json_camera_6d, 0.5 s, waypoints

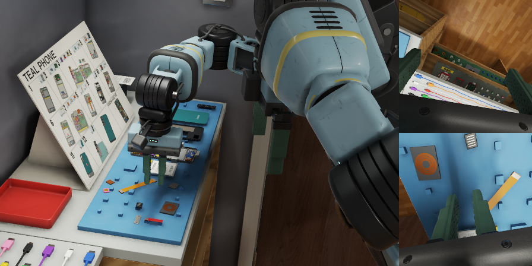R -100 100 1315, -6 89 46, -99 -10 7, 19. L 100 18 888, -7 89 45, 10 46 -88, 110. Base. Camera 744, 7 -89 -45
{"right": {"position": [-0.100, 0.100, 1.315], "rotation": [-0.105, 0.450, -0.887, -0.993, -0.100, 0.067], "gripper": 0.019}, "left": {"position": [0.100, 0.018, 0.888], "rotation": [0.992, 0.016, 0.122, 0.101, 0.456, -0.884], "gripper": 0.110}, "base": [0.000, 0.000, 0.000]}

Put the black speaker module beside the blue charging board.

{"right": {"position": [-0.127, 0.133, 1.266], "rotation": [-0.084, 0.450, -0.889, -0.994, -0.097, 0.045], "gripper": 0.019}, "left": {"position": [0.100, 0.018, 0.888], "rotation": [0.992, 0.016, 0.122, 0.101, 0.456, -0.884], "gripper": 0.110}, "base": [0.000, 0.000, 0.000]}
